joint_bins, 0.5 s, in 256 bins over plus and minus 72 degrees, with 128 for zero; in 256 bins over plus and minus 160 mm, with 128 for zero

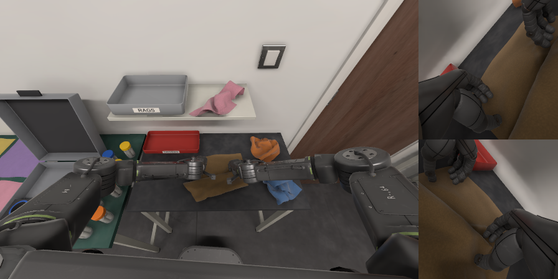R joints 66 31 -118 93 16 -43 89, 482 -90 16, -3 -1 -100, 95 32 -3, 30, tips 13 18 104, 18 60 106, 3 61 105, -10 61 102, -23 62 92. L joints 51 26 -97 88 13 -56 84, 496 56 12, 0 0 -100, -99 14 0, 29, tips 13 -18 104, 17 -61 105, 3 -60 105, -10 -61 103, -23 -63 92. Torso joints 843. Base. Camera 130 4 707, 63 4 -78, 6 -100 0

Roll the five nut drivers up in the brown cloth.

128 128 128 129 128 128 128 37 129 141 125 128 121 126 128 124 127 128 123 128 128 123 128 128 128 128 128 128 128 128 96 128 129 129 129 128 128 128 128 128 128 128 128 128 128 128 128 128 128 128
